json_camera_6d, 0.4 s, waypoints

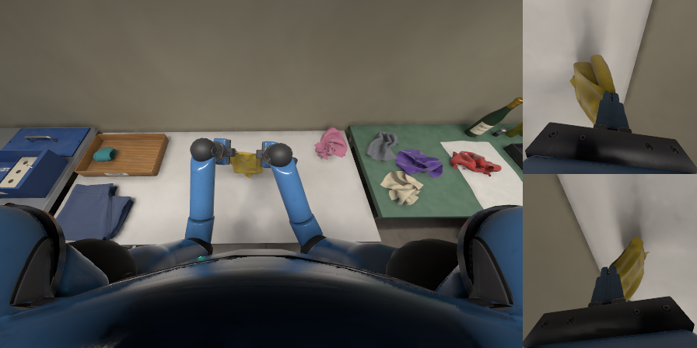R 7 -83 743, -21 -12 97, -7 99 11, 2. L -126 -92 749, 23 -9 97, 7 -99 -11, 2. Base. Head 0 60. Camera 861, 0 -50 -87
{"right": {"position": [0.007, -0.083, 0.743], "rotation": [0.974, 0.049, 0.219, -0.074, 0.991, 0.108], "gripper": 0.002}, "left": {"position": [-0.126, -0.092, 0.749], "rotation": [-0.972, -0.092, 0.218, 0.069, -0.992, -0.109], "gripper": 0.002}, "base": [0.000, 0.000, 0.000], "head": [0.001, 1.048]}

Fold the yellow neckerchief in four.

{"right": {"position": [0.008, -0.083, 0.742], "rotation": [0.975, 0.048, 0.219, -0.074, 0.991, 0.109], "gripper": 0.001}, "left": {"position": [-0.126, -0.092, 0.749], "rotation": [-0.972, -0.090, 0.218, 0.068, -0.992, -0.110], "gripper": 0.013}, "base": [0.000, 0.000, 0.000], "head": [0.000, 1.048]}
